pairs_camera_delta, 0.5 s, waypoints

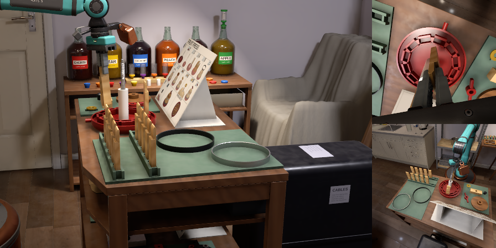R -290 -188 1886, 6 96 26, -72 -14 68, 7. Camera 594, 1 -95 -30

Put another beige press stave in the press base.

position x=+36 y=-26 z=+96 rotation rx=-1.6 ry=+29.8 rz=+6.7 grip=-7
